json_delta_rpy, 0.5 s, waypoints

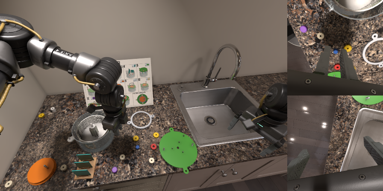R 431 -329 213, 0 0 -100, 76 65 0, 110. L 436 160 162, 0 0 -100, 99 -17 0, 20. Base. Camera 133 11 673, 72 9 -69, 13 -99 0

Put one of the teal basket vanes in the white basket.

{"right": {"position": {"x": 0.0, "y": 0.5, "z": 0.5}}, "left": {"position": {"x": -0.5, "y": 0.5, "z": 0.1}}, "base": {"forward": -0.1, "left": 0.0, "turn_left": 15.5}}
